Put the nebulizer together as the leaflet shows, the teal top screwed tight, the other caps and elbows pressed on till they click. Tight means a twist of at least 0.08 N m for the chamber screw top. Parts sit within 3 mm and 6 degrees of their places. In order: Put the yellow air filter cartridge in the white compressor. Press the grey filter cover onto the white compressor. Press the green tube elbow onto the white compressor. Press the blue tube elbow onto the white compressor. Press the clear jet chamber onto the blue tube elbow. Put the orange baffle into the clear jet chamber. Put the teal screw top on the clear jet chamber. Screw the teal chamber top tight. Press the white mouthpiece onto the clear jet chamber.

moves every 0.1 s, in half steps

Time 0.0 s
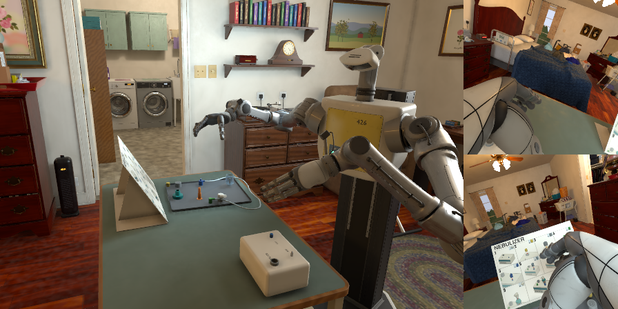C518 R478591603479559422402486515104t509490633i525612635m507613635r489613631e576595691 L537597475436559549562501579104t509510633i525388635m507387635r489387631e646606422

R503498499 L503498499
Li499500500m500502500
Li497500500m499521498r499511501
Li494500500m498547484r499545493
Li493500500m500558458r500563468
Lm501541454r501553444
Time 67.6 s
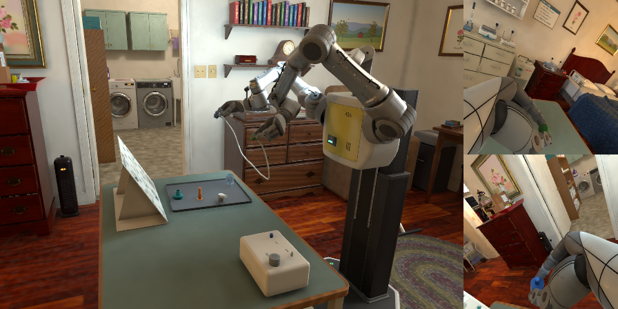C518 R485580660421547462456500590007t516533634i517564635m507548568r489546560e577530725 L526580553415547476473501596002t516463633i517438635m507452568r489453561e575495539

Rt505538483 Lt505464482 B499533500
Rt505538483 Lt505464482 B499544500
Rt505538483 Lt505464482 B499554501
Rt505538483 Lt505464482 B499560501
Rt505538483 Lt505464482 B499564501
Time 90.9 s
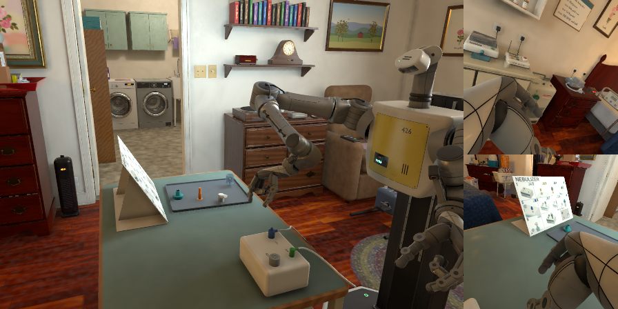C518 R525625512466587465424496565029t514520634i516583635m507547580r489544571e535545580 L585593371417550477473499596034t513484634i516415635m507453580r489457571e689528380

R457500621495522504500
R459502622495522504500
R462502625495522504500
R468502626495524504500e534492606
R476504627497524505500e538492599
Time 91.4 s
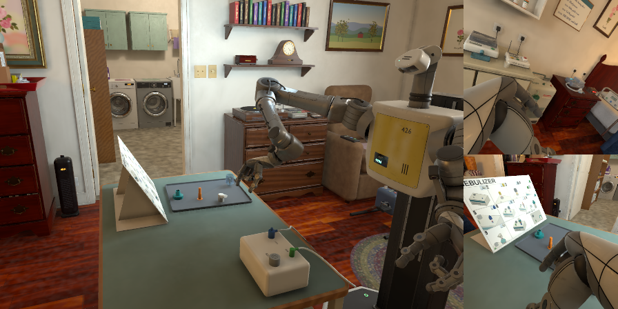C518 R515626545456584468439498579035t513515634i516586635m507547580r489544571e542544610 L585592371417550477473499596034t513484634i516415635m507453580r489457571e689528380

R482502628495524507500e545494592
R489502629495526507500
R496502629497524505500
R503504629497524505500
R509504628495524507500
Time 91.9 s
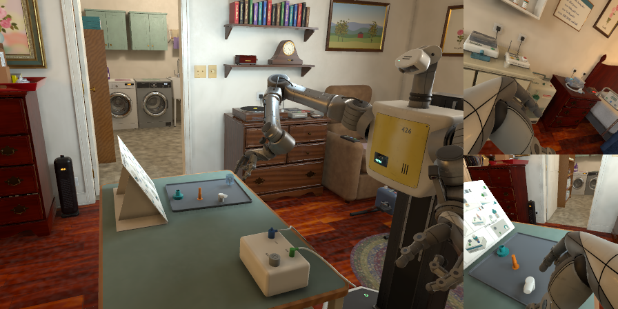C518 R513627580445580476458499591035t513515634i516586635m507547580r489544571e557542636 L585593371417550477473499596034t513484634i516415635m507453580r489457571e689528380

R514502627497522508500
R519502627498522506500
R519504627498522506500
R517504623498520506500
R515506615498516503500
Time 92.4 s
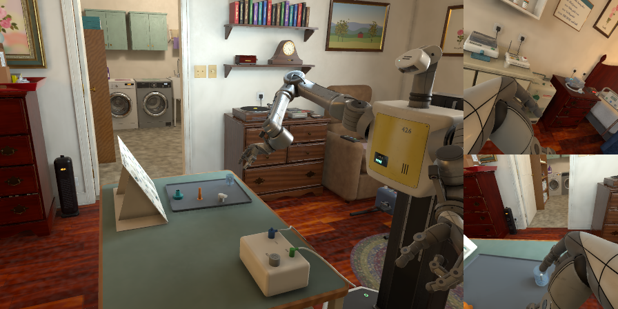C518 R517628613437576484476500597035t513515634i516586635m507547581r489544571e580540656 L585592371417550477473499596034t513484634i516415635m507453580r489457571e689528380

R513510601499514502500
R509514589501510503500
R501518569501506503500
R496524548
R493524527
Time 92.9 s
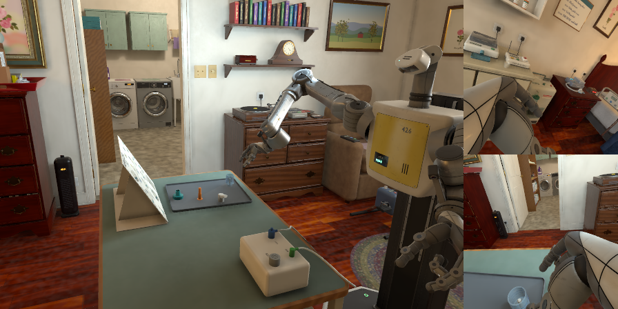C518 R517634632435575488482500598035t513515634i516586635m507547581r489544571e592538662 L585592371417550477473499596034t513484634i516415635m507453580r489457571e689528380

R493520510
R496512502
R498504499
hold
hold
hold
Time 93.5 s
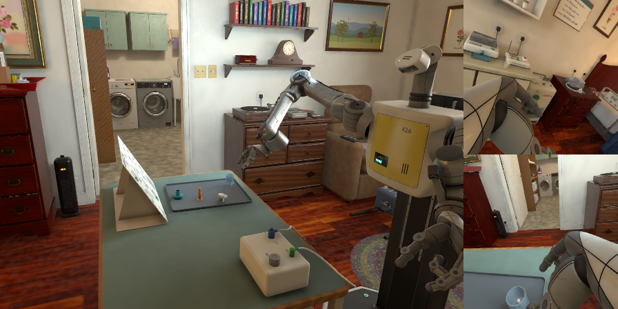C518 R516636633435575488482500598035t513515634i516586635m507547581r489544571e590539661 L585592371417550477473499596034t513484634i516415635m507453580r489457571e689528380

hold
hold
R501498498
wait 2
R503498499
hold
R500500500
R493512500
R485526497e466510486
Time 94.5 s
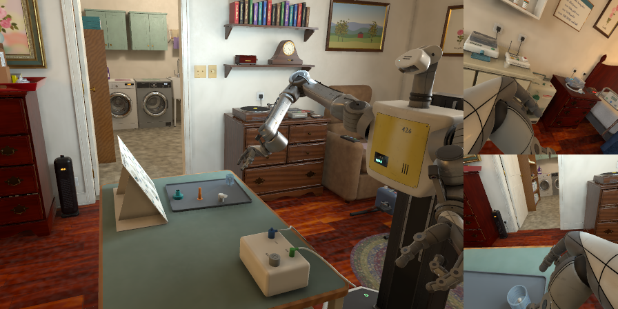C518 R515638632435575488482500598035t513515634i516586635m507547581r489544571e588540660 L585592371417550477473499596034t513484634i516415635m507453580r489457571e689528380

R477536494e451516476
R470540494
R469542493
R472540495t500502500i500498500
R476532496t501505500i500495500
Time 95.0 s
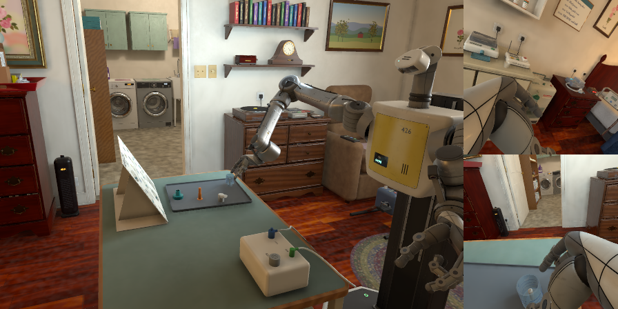C518 R506649631435575488482500598034t513516634i516585635m507547581r489544571e576545654 L585592371417550477473499596034t513484634i516415635m507453580r489457571e689528380

R479526495
R483518496i500495500
R490512498t501502500i500495500
Rt500502500i500495500
R500500500t501503501i500495500
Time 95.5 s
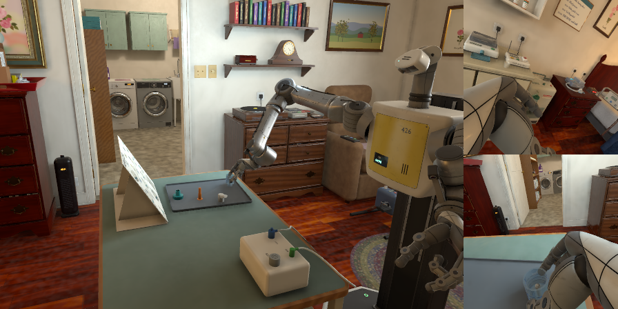C518 R503653630435575488482500598025t514521634i517577635m507547580r489544571e571549651 L585592371417550477473499596034t513484634i516415635m507453580r489457571e689528380

Ri500495500
Rt501504500i500498500
Rt500506499i500494499m500500499
Rt501518496i502482495m500500497r500500497
Rt502528492i504471490m500500496
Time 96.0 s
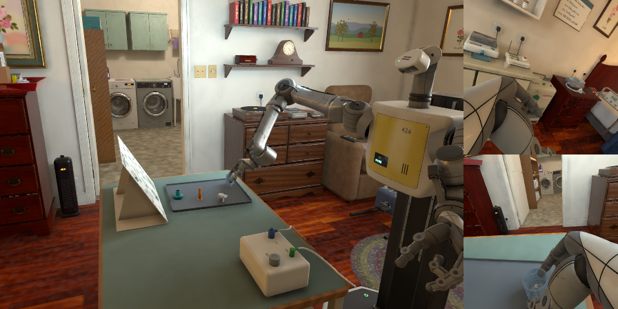C518 R503653630435575488482500598021t514524634i516574635m507547579r489544570e571549651 L585592371417550477473499596034t513484634i516415635m507453580r489457571e689528380

Rt503530491i505470489r500500497
Rt503532490i505469489m500500497r500500497 L501500503t501497500i500502500
Rt503531490m500500497r500500497 L493504517499500497500t501493500i500505500
Rt503531490i502469488m500500497r500500497 L482508534502502494500t501494500i500508500
Rt503531490m500500497r500501497 L469514549502504490500t501496500i500505500
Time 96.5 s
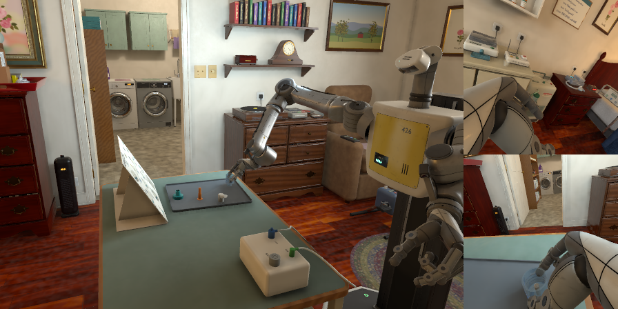C518 R503653630435575488482500598020t514525634i519573636m507548574r489544565e571549651 L582594376418553478473499596026t514478634i516420635m507453580r489457571e684527379

Rt503531490m500500497r500501497 L460520565503506485500t501497500i500505500e396468506
Rt504531490m500500497r500501497 L451524581504508481500t501497500i500505500e376464514
Rt503531490m500500497r500501497 L448526593506510477500t501496500e366468524
Rt504531490m500500497 L448528600507510473500t500496499i500504499e364474535
Rt504531490m500501498r500501499 L450528607506510470500t501485497i501514497m500500498r500500498e366480543
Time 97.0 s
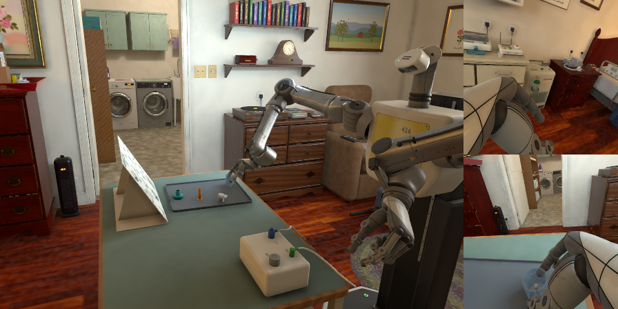C518 R503653630435575488482500598020t514524634i518573635m507548569r489546561e570549651 L569602399429569486481500598017t515473634i517427635m507453580r489457571e652519384

Rt504531490m500501498r500501499 L455530610506512470500t500500499i499500500m500500501r500500501e373486550
Rt504531490 L460530611506514470500t500493499i501507499m500500499r500500499e380492558
Rt504531490 L464530611504514469500t499506502i499493502m500500501r500500501e388496563
Rt504531490 L469530612503512471500
Rt504531490 L474528608504510473500t499505501i499494501m500500501
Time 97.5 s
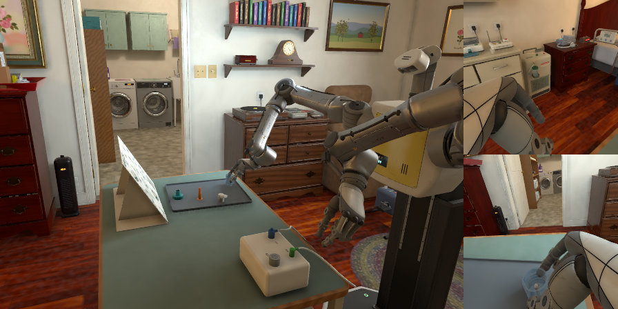C518 R503653630435575488482500598021t514524634i518573635m507549567r489547560e571549651 L560611430450586494491501600015t515471634i517427636m507453580r489457571e620517401

Rt504531490 L480524598503510478500
Rt504531490 L487522586503508482500
Rt504531490 L490520574503506485500
Rt504531490 L492516560e456510542
Rt504531490 L496512548502504497500e465508539
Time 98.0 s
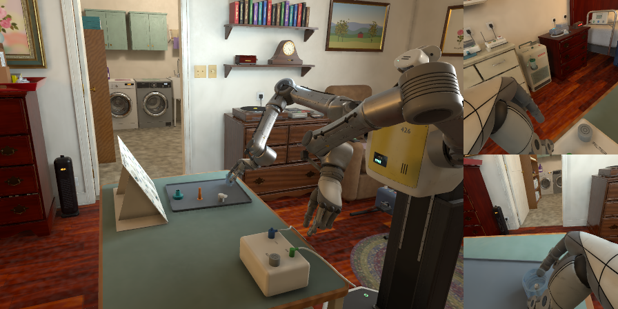C518 R503653630435575488482500598021t514524634i518573635m507549567r489547560e571548651 L556617451461592498496501600017t515472634i516426636m507453580r489457571e602520416

Rt504531490 L499508533
Rt505532490 L500504522
Rt505532490
Rt505532490 L502500501500500500500
Rt505532490
L503498499
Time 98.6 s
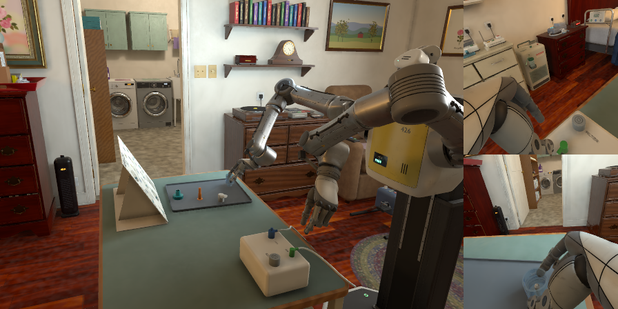C518 R503653630435575488482500598021t514524634i518573635m507549567r489547560e571548651 L556618455462592498497501600017t515472634i516426636m507453580r489457571e599521420

hold
hold
L502498497
L503498495
hold
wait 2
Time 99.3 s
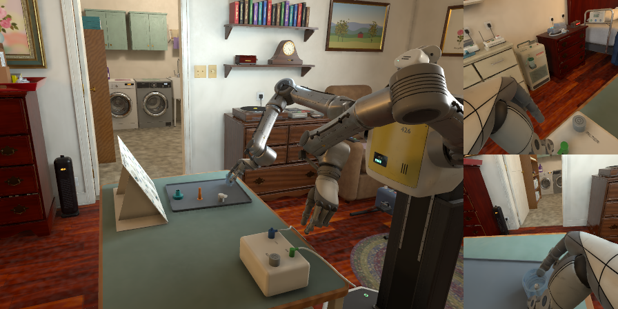C518 R503653630435575488482500598021t514524634i518573635m507549567r489547560e571548651 L556618455462592498497501600017t515472634i516426636m507453580r489457571e599521420

L497514501
L493532500
L488546499502500501500
L486550500
L484550501
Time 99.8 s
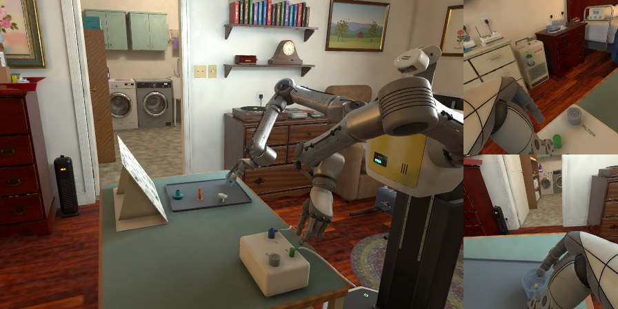C518 R503653630435575488482500598021t514524634i518573635m507549567r489547560e571548651 L553628455462592499497500600017t515472634i516426636m507453580r489457571e595528421

L486548500t501498500i500502500
L486542500t501495500i500505500
L487532498t501495500i500505500
L494524498t501496500i500506500
L497516498t500496500i500506500
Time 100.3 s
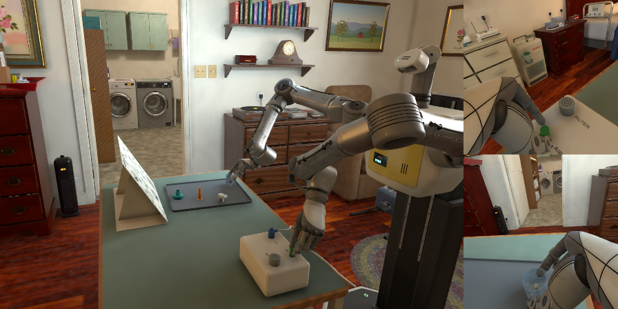C518 R503653630435575488482500598021t514524634i518573635m507549567r489547560e571548651 L549638455462592499497500600008t516467634i517432636m507453580r489457571e591536423

L498508499i500506500
Lt501496500i501506500
L503498499t500501500i501506500
Lt500495499i501507498
Lt502484495i503516493m500500497r500500498
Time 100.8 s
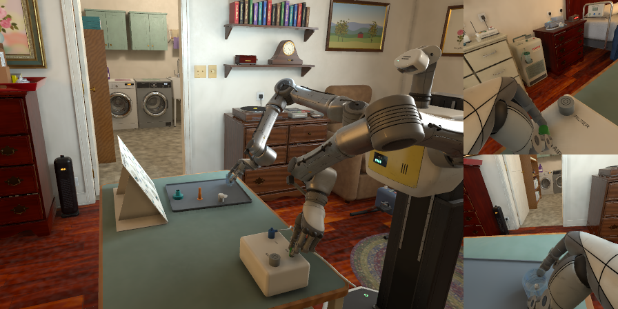C518 R503653630435575488482500598021t514524634i518573635m507549567r489547560e571548651 L549638455461592499497500600004t516466634i517438636m507453580r489457571e591537423

Lt503473490i505525488r500500497
Lt503472488i505526487m500500496r500500497
Lt503472489i505527488m500500497r500500497
L503498499500502500500t503473489m500500497r500500497
L503498499500510500500t503473489m500500497r500500497
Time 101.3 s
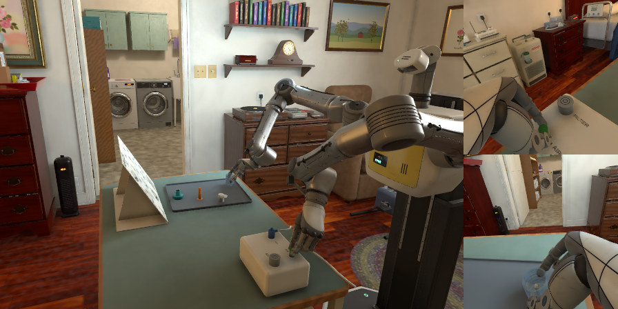C518 R503653630435575488482500598021t514524634i518573635m507549567r489547560e571548651 L549638455461592499498500600002t516464634i518438636m507453575r489456566e590537423

L502498497501520498500t503473489i505527487m500500497r500499497
L502498497501524498500t502481493i503521491m500500497r500499497
Rt507532490i503470489 L501498498500522500500t502483495i503518493m500500497r500499497
L503498499500514500500t502481494i504519492m500500497r500499497
L503498499500506500500t502478492i504522490m500500497
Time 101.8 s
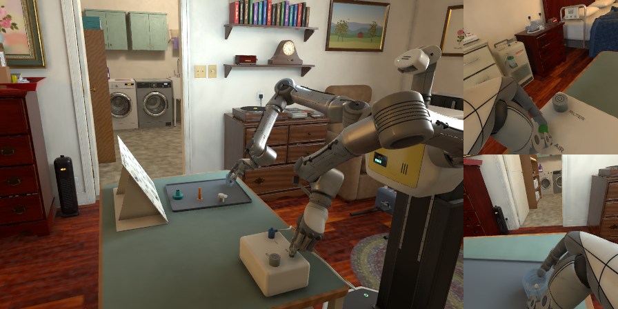C518 R503653630435575488482500598021t514525634i517574635m507549567r489547560e571548651 L549638455463593506515500599002t516464634i519438636m507452570r489455561e593535420

Lt502480493i502521492m500499497r500499498
Lt501488496i499512495r500498499
hold
Lt502487496i503515495
Lt501488497i502513496
Lt501495499i501505499
L503496499t500501500i499500500
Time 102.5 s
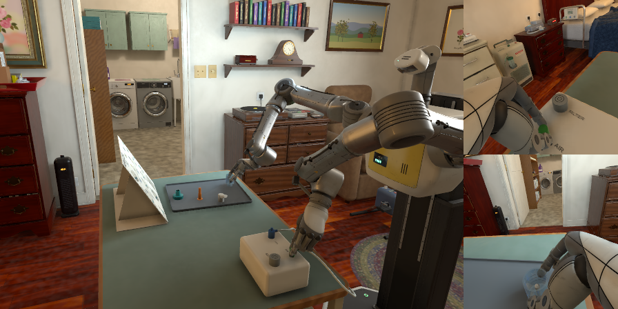C518 R503653630435575488482500598021t514525634i516574635m507549567r489547560e571548651 L549638455463593506515500599004t516465634i517437636m507451567r489453560e593535420

Li500499500
hold
Lt500501499i500499499
Lt500502499i500498499
Lt499506500i499493499m500500502r500501502
Lt499507501i499491500m500501505r500502505
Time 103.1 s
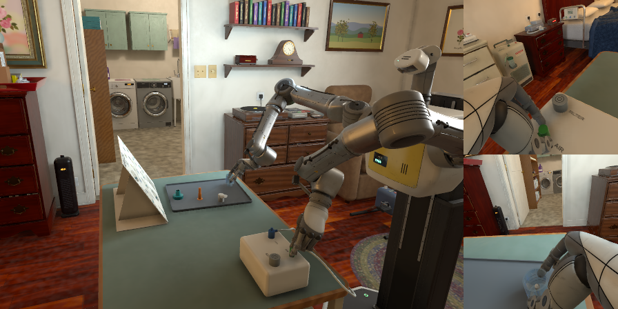C518 R503653630435575488482500598021t514525634i516574635m507549567r489547560e571548651 L549638455463593506515500599012t515469634i517431635m507451569r489453561e593535420

Lt499505500i499493500m500503506r500501505
Lt500502500m500500506r500501506
R502484497 L504486498m500500503r500501505
R504462491 L508466496m500500502r500502505e511472498
R505444475500498500500 L511448484501498503500m500500502
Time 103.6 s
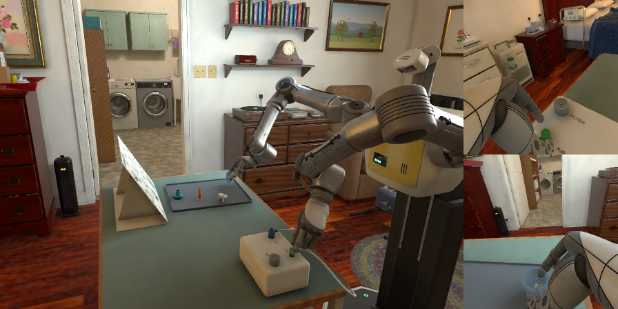C518 R503648629436576488482500598021t514525634i516574635m507549567r489547560e572547652 L549634454463593506515500599017t515473634i516426635m507453575r489456570e594532420

R505436450500494500500 L517436465502496508500m500499504r500501502
R504438420500490500500 L522434440503492514500
R502446395500484500500 L525438415502488518500t500501500i500499500m500500502
R501456379500480500500 L526448399502484521500t499503500i500497500m500500502
R501466372500476500500e449498455 L527454390500482524500e584476434
